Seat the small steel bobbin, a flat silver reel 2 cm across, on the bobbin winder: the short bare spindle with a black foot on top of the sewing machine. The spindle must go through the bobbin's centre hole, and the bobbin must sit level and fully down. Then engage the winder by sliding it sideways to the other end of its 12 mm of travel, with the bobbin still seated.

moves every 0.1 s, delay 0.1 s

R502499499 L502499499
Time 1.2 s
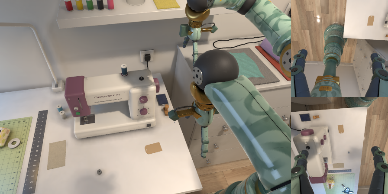C547 R535597384501600500520500402083t500451596i500549597e584570420 L528596311500600500480500598083t500550596i500451597e557562255

hold
R500501500498498500500
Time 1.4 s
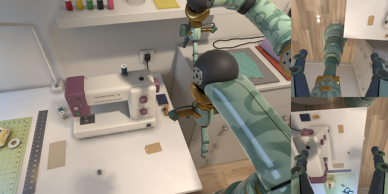C547 R535597384501600500520500402083t500451596i500549597e584570420 L528596311500600500480500598083t500550596i500451597e557562255

R497504501496496501500
R494508501493494502500
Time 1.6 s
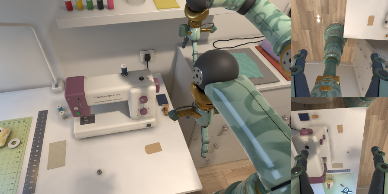C547 R534598384500600497523497403083t500451596i500549597e584572420 L528596311500600500480500598083t500550596i500451597e557562255

R490511501490491503500
R486515501488488504500
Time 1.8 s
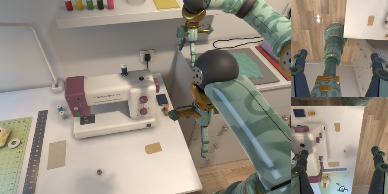C547 R532600384499599489529490405083t500451596i500549597e584576420 L528596311500600500480500598083t500550596i500451597e557562255

R483519500487485505500e498515500 Le500501501
R479523498486482508500e494520498
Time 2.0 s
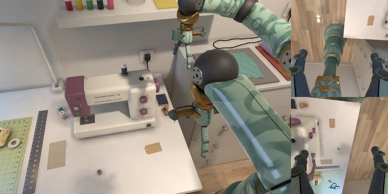C547 R528605384497598480539482410083t500450596i500549597e583579420 L528596311500600500480500598083t500550596i500451597e557562255

R475526494485479511500e491525496
R473531490485477513500e487529493
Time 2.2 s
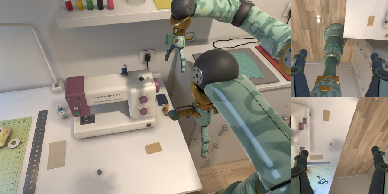C547 R520612382493593465558475422083t500450596i500549597e582584420 L528596311500600500480500598083t500550596i500451597e557562255

R470533484487475516500e482530489
R467535478490473519500e478530485
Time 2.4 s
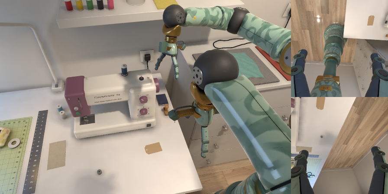C547 R515617380490590457570476433083t500450596i500549597e579590418 L528596311500600500480500598083t500550596i500451597e557562255

R465536472493470522500e474527481
R464535466496468524500e470523477
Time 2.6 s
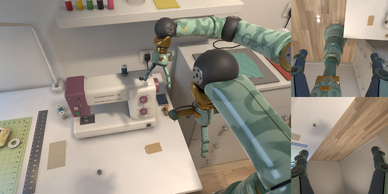C547 R507625374486585449586485451083t500450596i500549597e573596414 L528596311500600500480500598083t500550596i500451597e557562255

R464533463501466526500e467518473
R466531463506465527500e467512471
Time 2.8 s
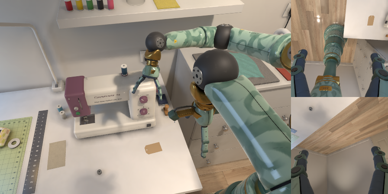C547 R496634364483582445598507480083t500450596i500549597e566600409 L528596311500600500480500598083t500550596i500451597e557562255

R468528464511464528500e467506469
R470524468515463529500e468501468
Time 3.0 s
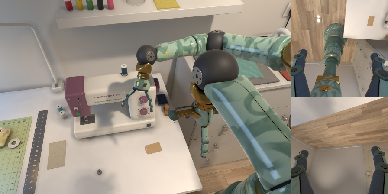C547 R491639359481582446597523501083t500450596i500549597e559601402 L528596311500600500480500598083t500550596i500451597e557562255

R471519472518462529500e470496468
R472513477521462528500e472492468
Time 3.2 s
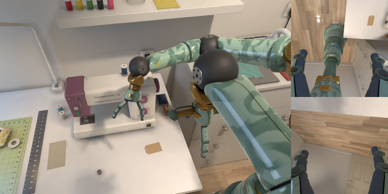C547 R482644352477585453582543538083t500450596i500549597e553600396 L528596311500600500480500598083t500550596i500451597e557562255

R472507481524462527500e475489468
R472500486525463526500e476487468
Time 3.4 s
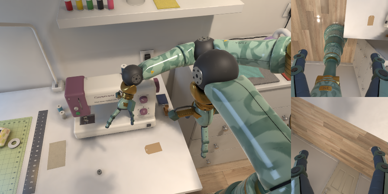C547 R477645349473587459564548560083t500450596i500549597e548598390 L528596311500600500480500598083t500550596i500451597e557562255

R472494490526466524500e480485470
R474489493526469522500e483484472
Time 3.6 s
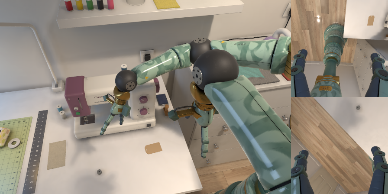C547 R469644347465589471531540586083t500450596i500549597e544595384 L528596311500600500480500598083t500550596i500451597e557562255

R476484496525472520500e486484475
R478481498523475517500e490485477
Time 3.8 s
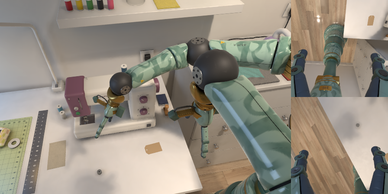C547 R465642347459588477513530594083t500450596i500549597e541591379 L528596311500600500480500598083t500550596i500451597e557562255

R482481499521479514500e492488480
R486482499517483512500e494490484
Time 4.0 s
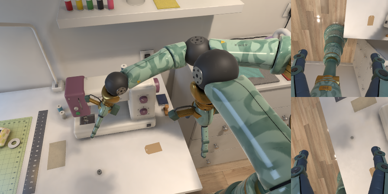C547 R460638347453587484495515599083t500450596i500549597e539588376 L528596311500600500480500598083t500550596i500451597e557562255

R490485500513488509500e495493487
R494489500509493506500e496495489
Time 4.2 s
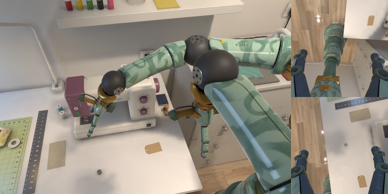C547 R457634347448585488485505599083t500450596i500549597e539586374 L528596311500600500480500598083t500550596i500451597e557562255

R498494500505496503500
hold
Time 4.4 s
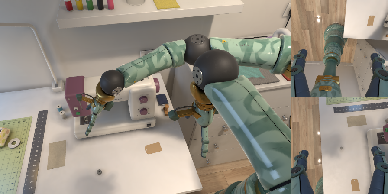C547 R456633347446584490481500598083t500450596i500549597e538585373 L528596311500600500480500598083t500550596i500451597e557562255

hold
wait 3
R505498498
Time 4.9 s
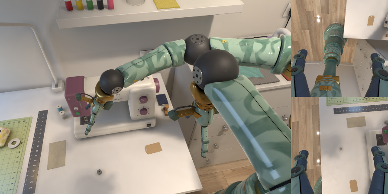C547 R456633347446584490481500598083t500450596i500549597e538585373 L528596311500600500480500598083t500550596i500451597e557562255

R506498498
R505498499
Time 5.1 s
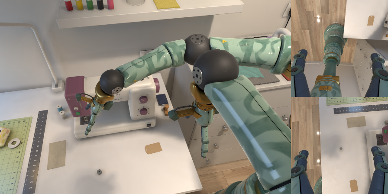C547 R456633347446584490481500598083t500450596i500549597e538585374 L528596311500600500480500598083t500550596i500451597e557562255

hold
hold
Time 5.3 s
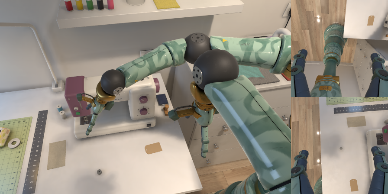C547 R457633347446584490481500598083t500450596i500549597e538585374 L528596311500600500480500598083t500550596i500451597e557562255

hold
R503500499 L502501499
R503503499e499507496 L502504499e499506500
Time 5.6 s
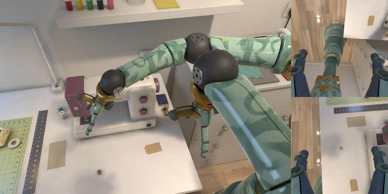C547 R457633347446584490481500598083t500450596i500549597e538585374 L528596311500600500480500598083t500550596i500451597e557562255

R503507499e499512496 L501508499e499512500
R503511499e499516497 L501512499e499516501
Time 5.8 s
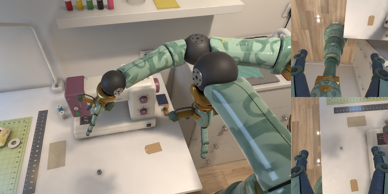C547 R457636347446584490481500598083t500450596i500549597e538587374 L528599311500600500480500598083t500550596i500451597e557564255

R502515499e499519497 L502515499e499519501
R502518500e498522497 L502518499e499523500
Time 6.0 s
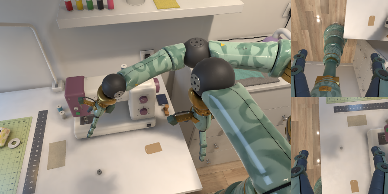C547 R457640347446584490481500598083t500450596i500549597e538591374 L528603311500600500480500598083t500550596i500451597e557568255

R503521499e499524497 L502522499e498525500
R503524499e499525496 L502526499e498526499
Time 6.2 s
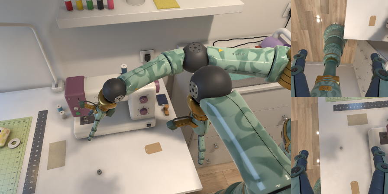C547 R457643347447584490481500598083t500450596i500549597e538596374 L528606311500600500480500598083t500550596i500451597e556573255

R503522499e498523496 L502523499e498523499
R503518499e498521496 L501518499e499520500
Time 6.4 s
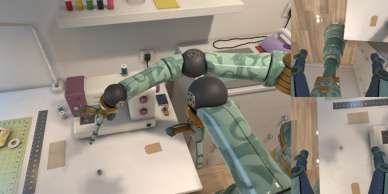C547 R457650347447584490481500598083t500450596i500549597e538601374 L528613311500600500480500598083t500550596i500451597e556578255

R503514500e498518497 L501514499e499517501
R502514499e498517497 L502514499e499517500
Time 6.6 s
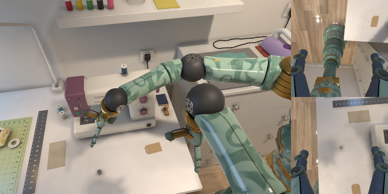C547 R457652347447584490481500598083t500450596i500549597e538604375 L528615311500600500480500598083t500550596i500451597e556582255

R502516499500500500500e498520497 L502517499e499520500
R502519499e498523497 L502520499e498523500
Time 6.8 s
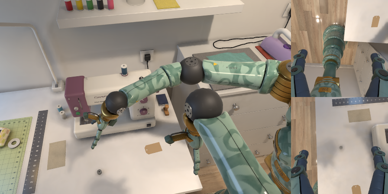C547 R457656347447584490481500598083t500450596i500549597e538608375 L528619311500600500480500598083t500550596i500451597e556586255

R503519499e498522498 L501519499e498523500
R503518499e498521498 L501518499e498521500
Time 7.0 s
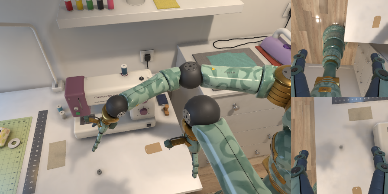C547 R457661347447584490481500598083t500450596i500549597e538613375 L528624311500600500480500598083t500550596i500451597e555591255

R502517499e498520497 L502518499e498520500
R502516499e498519498 L502517499e498520500
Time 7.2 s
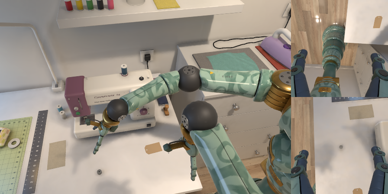C547 R457665347447584490481500598083t500450596i500549597e538617375 L528627311500600500480500598083t500550596i500451597e555595255

R502518499e498521498 L502519499e498522500
R503519500e498523499 L502519499e498523500
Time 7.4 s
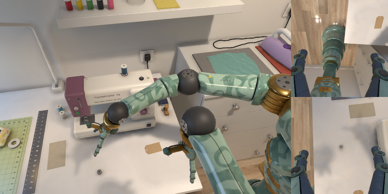C547 R457669347447584490481500598083t500450596i500549597e538621376 L528632311500600500480500598083t500550596i500451597e555599255

R503519500e498522499 L502519499e498522500
R502519499e498521498 L502519499e498521500
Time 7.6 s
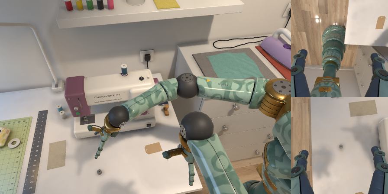C547 R457673347447584490481500598083t500450596i500549597e538626377 L528636311500600500480500598083t500550596i500451597e554604254

R502518499e497521498 L501519499e498521500
R502519499e498523498 L501520499e498522500
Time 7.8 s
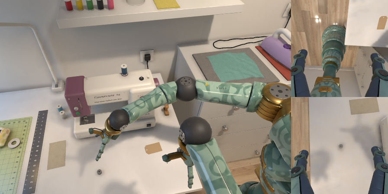C547 R457677347447584490481500598083t500450596i500549597e537630377 L528640311500600500480500598083t500550596i500451597e554608254

R502517499e498521498 L502518499e498521500
R502517499e498520498 L502518499e498520500
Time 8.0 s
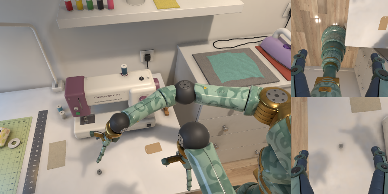C547 R457682347447584490481500598083t500450596i500549597e537634377 L528644311500600500480500598083t500550596i500451597e553613254

R502517499e498520499 L501518499e498520500
R502519500e498522499 L501520499e497523500
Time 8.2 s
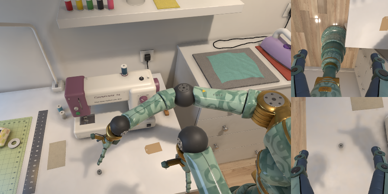C547 R457686347447584490481500598083t500450596i500549597e537639378 L528648311500600500480500598083t500550596i500451597e553617254

R502517500e498520499 L502517499e497521500
R502516499e498519499 L502516500e498519500
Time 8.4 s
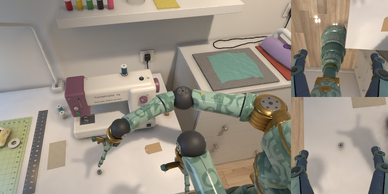C547 R457690347447584490481500598083t500450596i500549597e537643378 L528653311500600500480500598083t500550596i500451597e552621254

R502517499e497521499 L502517499e497520500
R502520499e497523499 L502521499e497523500
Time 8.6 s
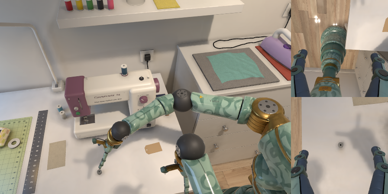C547 R457694347447584490481500598083t500450596i500549597e536647379 L528656311500600500480500598083t500550596i500451597e552625254

R502519499e497523500 L501520499e497523500
R502520499e498524500 L501520499e497524500
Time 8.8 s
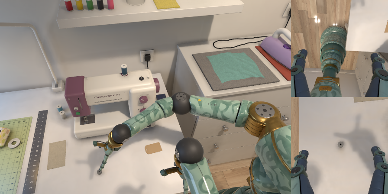C547 R457699347447584490481500598083t500450596i500549597e536652379 L528662311500600500480500598083t500550596i500451597e551630253

R502520500e498524500 L502521499e496524500
R502520500e498523499 L502520499e497523500
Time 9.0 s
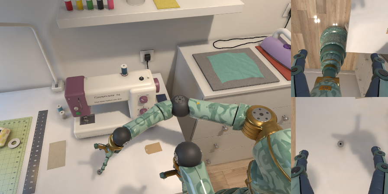C547 R457704347447584490481500598083t500450596i500549597e536657380 L528667311500600500480500598083t500550596i500451597e551635253

R502517499e498521499 L502517499e497520500
R502515499e497520500 L501516500e497519500
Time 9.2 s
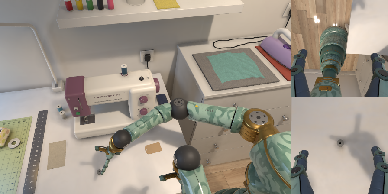C547 R457707347447584490481500598083t500450596i500549597e536661381 L528670311500600500480500598083t500550596i500451597e550639253

R502514499e497521501 L501516500e497521500
R502512500e497520501 L502513499e497520500
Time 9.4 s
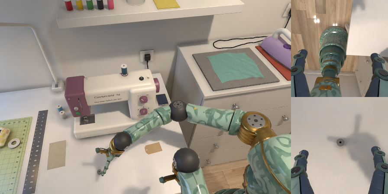C547 R457710347447584490481500598083t500450596i500549597e535665382 L528673311500600500480500598083t500550596i500451597e549644253

R502508500e498515500 L502509499e497515500
R502504499e498510498 L502505499e498509500
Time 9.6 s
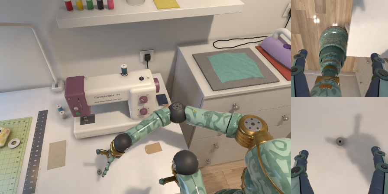C547 R457713347447584490481500598083t500450596i500549597e535669382 L528676311500600500480500598083t500550596i500451597e549647253

hold
hold
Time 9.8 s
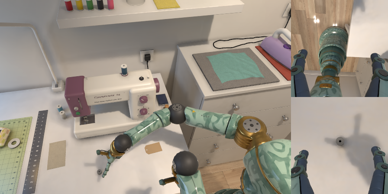C547 R457713347447584490481500598083t500450596i500549597e535670382 L528676311500600500480500598083t500550596i500451597e549648253

Rt500501500i500499500
R501502499t500510500i500488500
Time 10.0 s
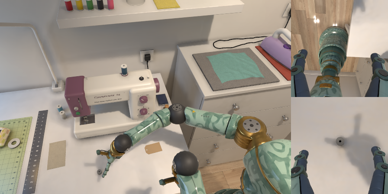C547 R457713347447584490481500598083t500452597i500548597e535670382 L528676311500600500480500598083t500550596i500451597e549648253

R499505499t500512500
R498507499t500511499i500490499
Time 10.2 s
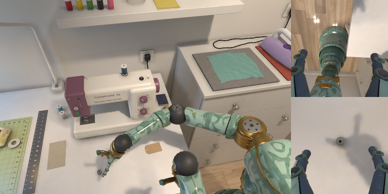C547 R456714347447584490481500598070t500459597i500540597e535670382 L528676311500600500480500598083t500550596i500451597e549648253

R498509498t500508499i500490499
R497511498t500506500i500489500
